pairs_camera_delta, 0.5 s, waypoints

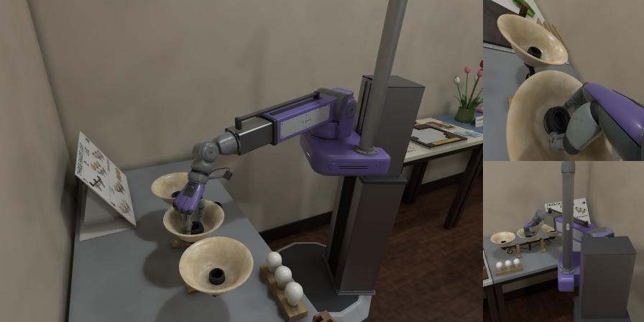R -146 200 904, 0 89 45, -44 40 -80, 25, tips 15 15 122, 16 78 123, 7 33 79, -8 30 72, -16 30 62. Base. Camera 726, 1 -90 -44

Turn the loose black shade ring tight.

position x=+1 y=+0 z=+0 rotation rx=-0.4 ry=+56.2 rz=+28.4 grip=-16 thumb thumb_x=+1 thumb_y=+18 thumb_z=-3 index index_x=+2 index_y=-20 index_z=-2 middle middle_x=+0 middle_y=-2 middle_z=-6 ring ring_x=+0 ring_y=-1 ring_z=-6 little little_x=+0 little_y=+0 little_z=-4 | base forward=+0 left=+0 turn_left=+0.0
